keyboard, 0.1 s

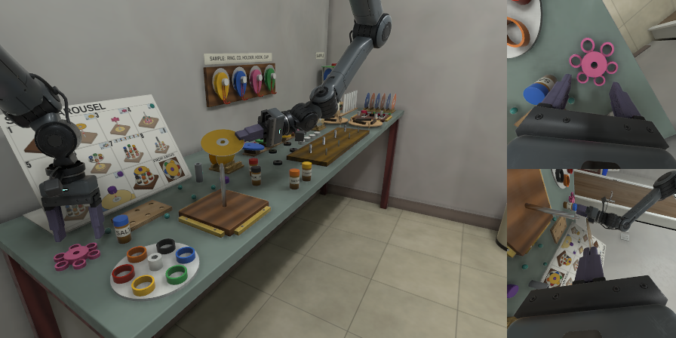R -40 197 786, -88 13 -47, 7 -92 -39, 0. L -390 343 563, 1 100 -8, -99 0 -11, 71. Base. Camera 1164, -1 35 94, 100 3 0

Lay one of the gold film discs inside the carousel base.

R> d1 f2 s11 k3 e2 l1
